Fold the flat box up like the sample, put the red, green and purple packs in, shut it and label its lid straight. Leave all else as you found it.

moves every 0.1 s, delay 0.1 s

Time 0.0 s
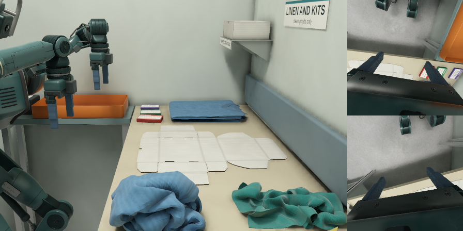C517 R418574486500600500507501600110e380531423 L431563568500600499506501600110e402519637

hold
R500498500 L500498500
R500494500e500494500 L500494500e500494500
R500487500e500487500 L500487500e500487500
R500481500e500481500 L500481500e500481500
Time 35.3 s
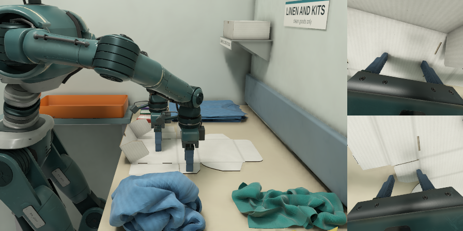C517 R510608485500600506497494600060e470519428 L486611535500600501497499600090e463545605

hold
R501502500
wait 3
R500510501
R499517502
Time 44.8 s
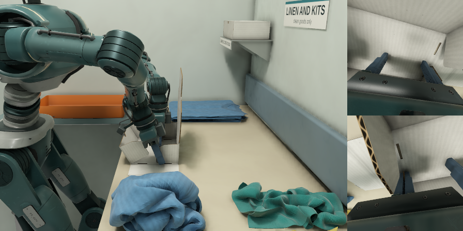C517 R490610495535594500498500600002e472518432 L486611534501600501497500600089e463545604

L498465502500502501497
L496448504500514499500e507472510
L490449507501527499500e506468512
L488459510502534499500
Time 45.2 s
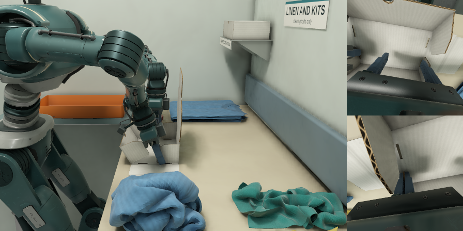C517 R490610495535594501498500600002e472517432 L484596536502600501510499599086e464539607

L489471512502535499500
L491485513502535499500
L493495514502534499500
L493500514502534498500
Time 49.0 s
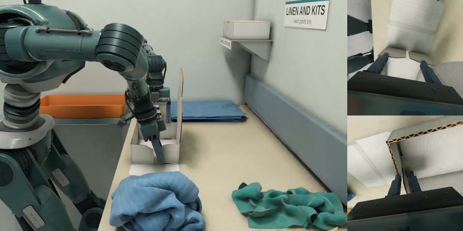C517 R489604495529596501498499600022e471514430 L482595552500600500600500501085e459529622

R491467500501500508500
R487469495501500510478
R490481476501500512500e482485474
R495495456501500512500e473493462
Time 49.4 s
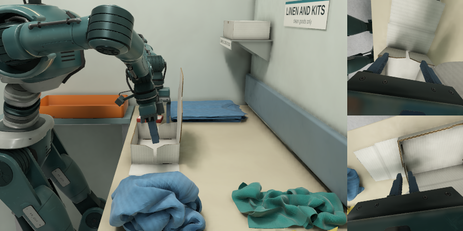C517 R485590493517599503497498600011e468505425 L482595552500600499600500501085e459529622

R499505447501500510500
R499509449501500508500
R500513453500500505500
R501516458500500503500e473516474
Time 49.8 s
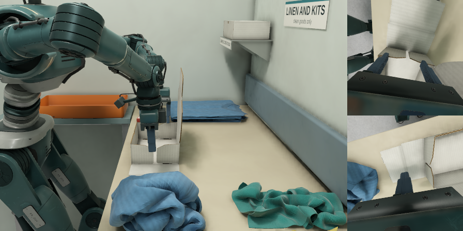C517 R484592472503600505498495600000e456504409 L482595552500600500600500501085e459529622

R502519460499500502500e477517480
R502521462499500502500
R502526473
R501530485e496517496
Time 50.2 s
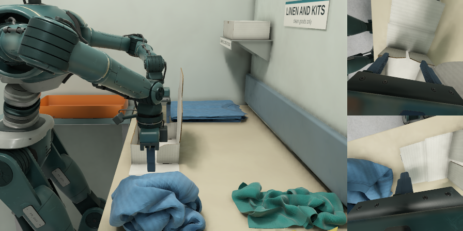C517 R484600455500600504498496600000e445510400 L482595552500600500600500501085e459529622

R501525494e500516500 Le500501500
R501516499500500500500
R501508501
hold
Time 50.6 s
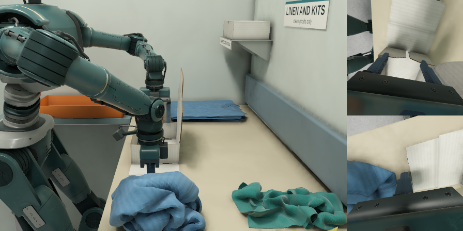C517 R484609453500600504498496600000e445516399 L482595552500600499600500501085e459528622

R501501500
R501501500
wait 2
R500508502 L498510501
R500513504
R500511506
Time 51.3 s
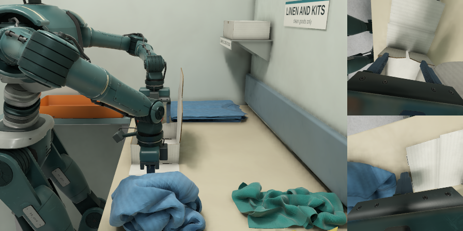C517 R484610453500600504498496600000e445517400 L482595552500600499600500501086e459528622

R500504507
R500504508 L498510500
R500503508
R500499507504500500500
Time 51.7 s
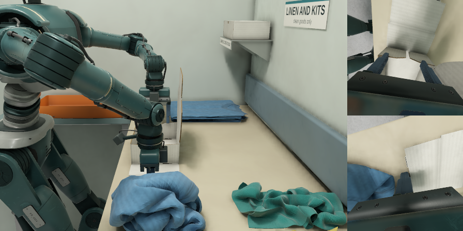C517 R484612454500600502498498600000e447517401 L482595552499600500600501501086e459528622

R500494505506500500500
R500491505508500500500
R501491505510500500500
R501493505511500500500
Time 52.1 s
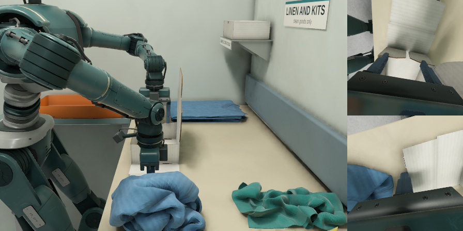C517 R484610455500600508498492600000e445517399 L482595552499600500600501501085e459528622

R501493505512500500500
R500493506513500500500
R500493506514499500500
R501494506514499500500
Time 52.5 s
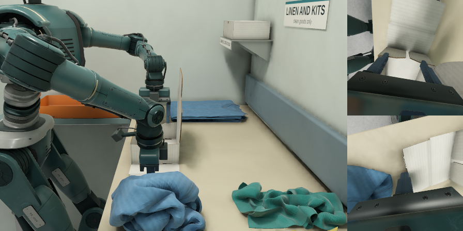C517 R484607456500597524498476597000e439517396 L482595552499600500600501501086e459528622

R501495506513500500500
R501496505509500500500
R500498504505500500500
hold
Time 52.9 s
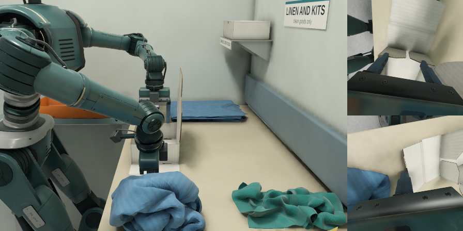C517 R484605457499592539498461592000e434518393 L482595552499600500600501501086e459528622

hold
R500495514504500501500
R500491525507500501540
R499492533511499500540
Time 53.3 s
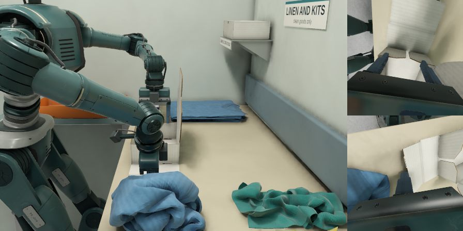C517 R484604458499591541499459591000e434518393 L482594552499600500600501501085e459528622

R498498536513499500540e510503505
R498502537514499501540
R500501535513500501540
R500496530512500501532
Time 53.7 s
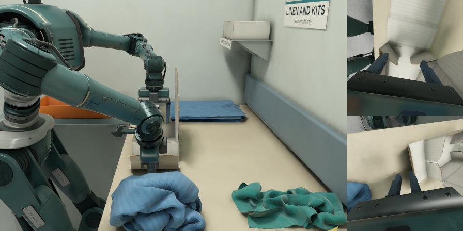C517 R483602471499583555498445583026e437520395 L482595552499600500600501501086e459528622

R500492526511500500500
R500491522508500500500
R500492520506500500500
R500494520504501500497
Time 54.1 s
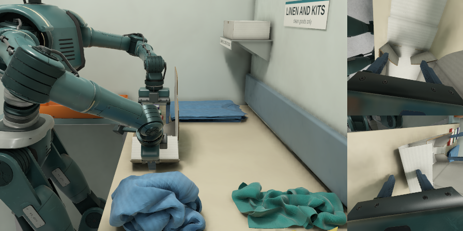C517 R483599482499574567498433574058e439523396 L482595552499600500600501501086e459528622

R500495521501502498500
R501496522495504495500
R503496522491507493500
R504497520490507492500e525478516
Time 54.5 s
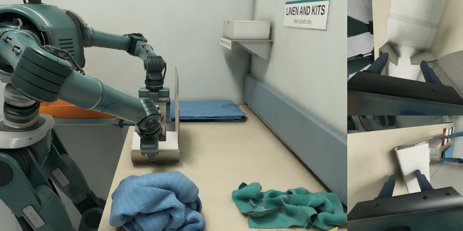C517 R483596490504573568498432574055e443522398 L482595552499600500600501501086e459528622

R504499519489506492500
R505500516490506493500
R505500509494504495500
R504501503
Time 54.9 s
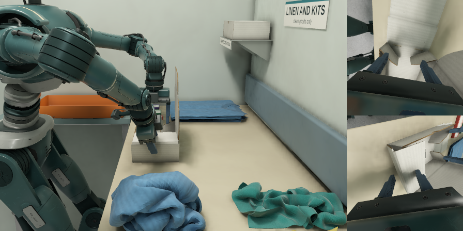C517 R484595498518581556498444583055e452515405 L482595552499600500600501501086e459528622

R503501500499501499500
hold
hold
R503504500492502497500
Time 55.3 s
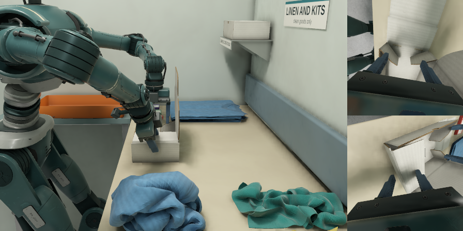C517 R485594499521582553498446584055e453516406 L482595552499600500600501501086e459528622

R504505501485504494497
R506507502482504492500e522503523
R507511501482504491500e524502526
R508515499482503490500
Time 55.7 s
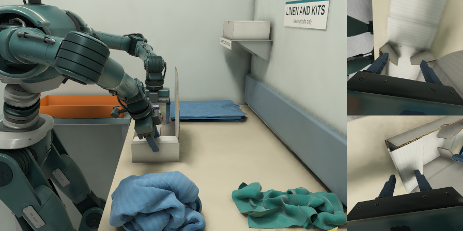C517 R486596500529587539498460592052e458517411 L482595552499600500600501501086e459528622

R508517498483503490494
R508523493482503490500
R511530489481504489488
R513534486482504490500
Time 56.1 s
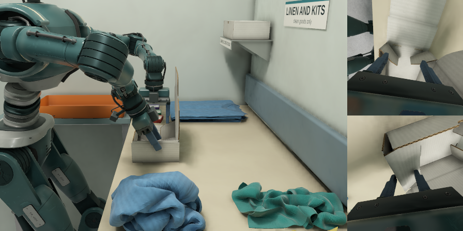C517 R487596501545587520495480598047e466519421 L482595552499600500600501501086e459528622

R504503499501500502500 L504502500500500501500
R504502499500500501503
R503503500
L499503500
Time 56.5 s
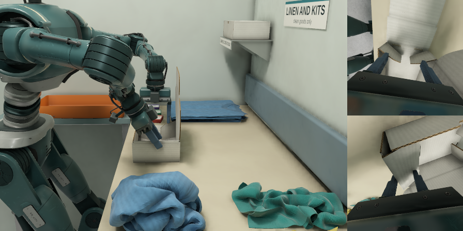C517 R489596502549585520494480598044e467519422 L483595552499600500600501501086e459528622

L499503500
hold
R499503499499500501504
L499505500
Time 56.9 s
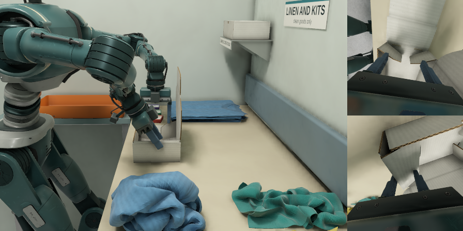C517 R489596502549585518494482598043e467519423 L483595552499600500600501501086e459528622

L499508501
L498508504500499500500
R499503500500499501503 L498509509500498500500
R499502501503499504500 L497509513501497501500
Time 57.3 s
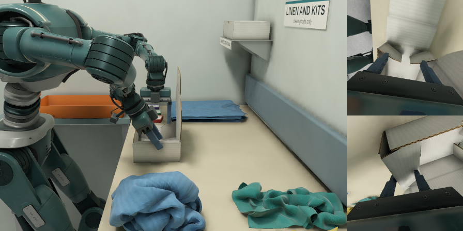C517 R488596501549585518494482598048e467519423 L483595552499600499600501501085e459528623

R500501502507499506500 L497510515501498501503
R501500502509499507500 L498512511501499500500
R501500502509499507500
R501500504509499506500 L498513504
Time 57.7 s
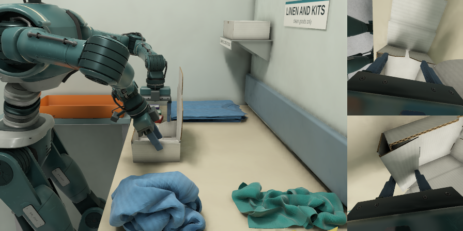C517 R488596502543586526495474596051e464519419 L482594556499600499600501504088e456528625

R500500506509499505500
R500501506
R500502505502500501500
hold
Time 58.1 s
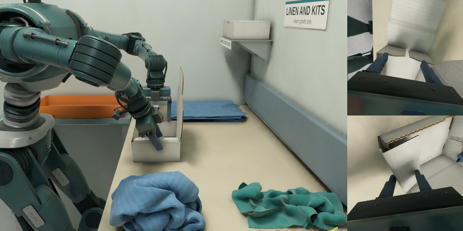C517 R488596503537586536496463593051e462519415 L482594556499600499600501504087e456528626

hold
R501502501
hold
R501502501499500500500 L498513503501500500497
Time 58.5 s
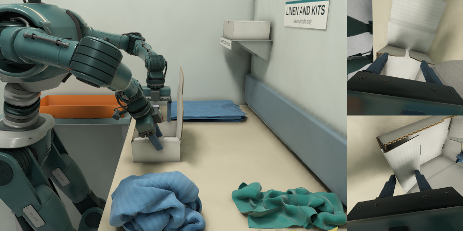C517 R488596504537586536496462593051e462520416 L482594556499600499600501504087e456528626

R501504502495500499500 L499513502
R502508502490501498500 L499512500
R503513501486502497500
R505516499484502495494e519502531
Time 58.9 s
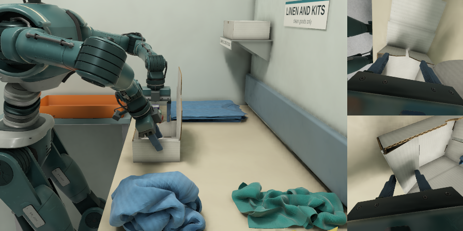C517 R488598504538587530496469595051e465520419 L483595556499600500600501504084e457528625

R507517497484501492495
R508516495484501490490 L498512500
R508513494487501490489
R507508494491501491478
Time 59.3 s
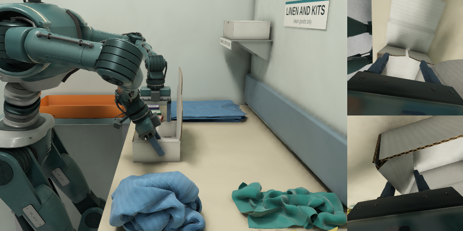C517 R490604503548587509496492600046e472522432 L483595556499600500600501504084e457528625

R505503493495501494500
R503499493497500498471
R502497493
R502496496
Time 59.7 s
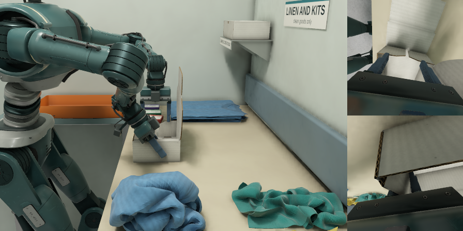C517 R492605501556583501496501600018e473524436 L483595556499600500600501504084e457528625

R501497499500500500500
L498512499
R501499500
hold
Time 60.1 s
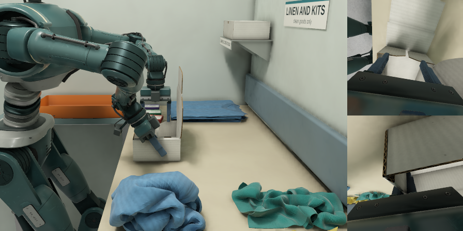C517 R492605500556583501496502600008e473523435 L483595556499600501600501504083e457528625

hold
hold
hold
hold
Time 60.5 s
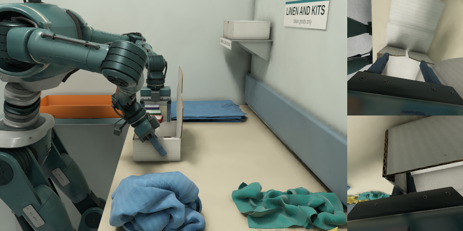C517 R492604500556583500496502600008e473523435 L483595556499600501600501504083e457528625

R502506500499500500508
R503513499496499500500
R503517498494500500500
R502519498493501500508
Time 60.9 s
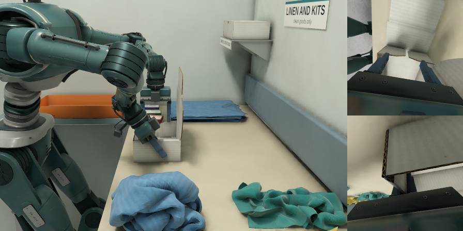C517 R492606500556583500495503600010e473524435 L483595556499600501600501504083e457528625

R501521498493501501500
R501521498493501501508
hold
R502518498496501499508
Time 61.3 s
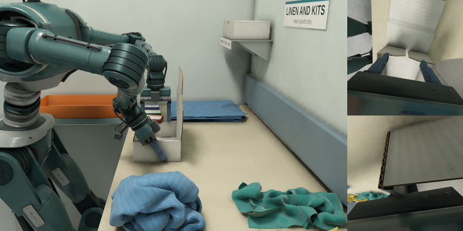C517 R492608500555583496495508600013e474525438 L483595556500600500600500504083e457528624

hold
hold
hold
R503512499 L496496501
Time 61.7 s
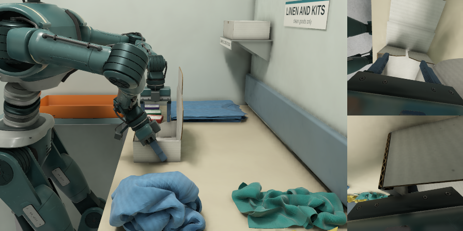C517 R492608500554584496494508599013e474525438 L483595556500600500600500504083e457528625

R503507498 L493481504500497501460
R503506495 L493477518499485500460
R503506491 L492485532499473500460
R503507487 L495496536499466501460
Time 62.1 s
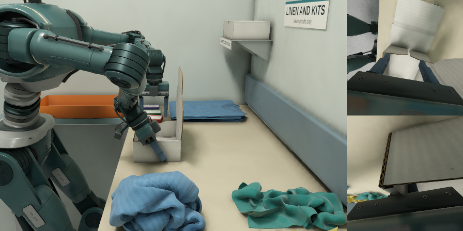C517 R492608500554584496494509599013e474524438 L480589559498600500599502512073e455525628

R503508486 L499501530499465501460e477497521
R502510489 L502504526500465501460e481495517
R501512493 L503505527500465501460e481498515
L503506527499465501463e479500515
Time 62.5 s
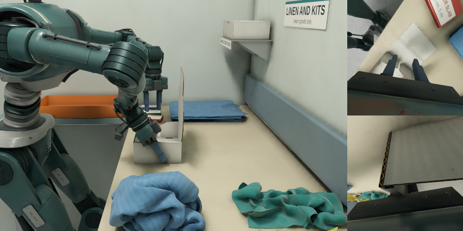C517 R493608497554584495496509599013e473524436 L479588572498600498581502558037e444524638

L503506526499466501500
L504508525500466501500
L504511524500466500500
L503519524500466500500
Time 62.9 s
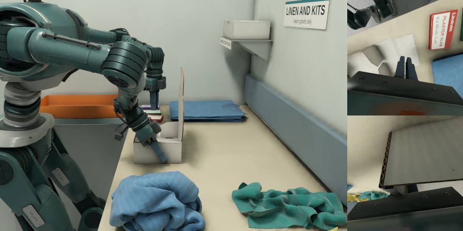C517 R493608497555584495496509599013e473524436 L480591584499600497542504590001e436524644

L503527524499468501500
L502533517499477501500
L502534510500487500500
L501527504500495500500
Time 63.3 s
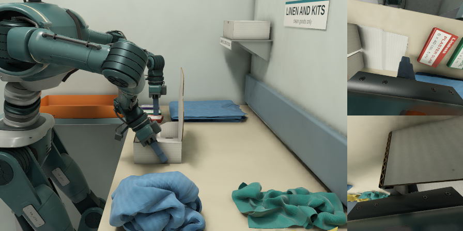C517 R493608497555584495496509599013e473524436 L481601593500600495500505600000e430527647

L501518501
L501510499
hold
hold
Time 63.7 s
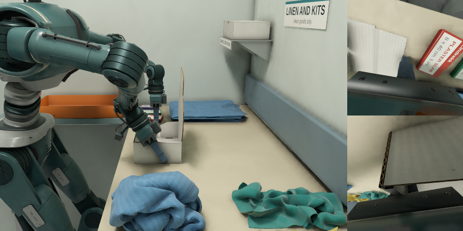C517 R493608497555584495496509599013e473524436 L481609594500600495495505600000e430530646

hold
hold
R501512497 L506501503501501500500
R501512499 L509502506
L508506503e505499498
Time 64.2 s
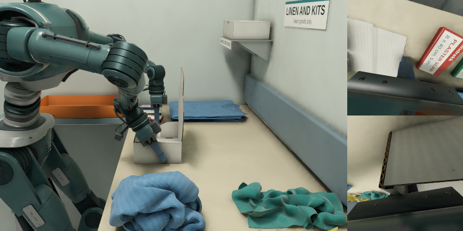C517 R493608497555584495496509599013e473524436 L482610595500600496496504600000e431530646

R500512499 L504509499500501500500
L502507495
L501503493
L501501493
